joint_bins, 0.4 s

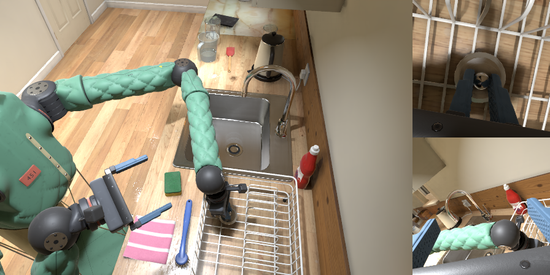R joints 56 39 -17 136 -122 68 51, 649 -143 604, 74 67 -7, 60 -70 -38, 110. L joints 94 28 -95 102 75 -80 -108, 819 -5 220, 31 -1 -95, -6 -100 0, 19. Torso joints 622. Camera 819 -440 1130, -11 64 -76, 99 16 -1

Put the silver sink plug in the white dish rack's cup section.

128 128 128 128 128 128 128 255 128 128 128 128 128 128 128 116 128
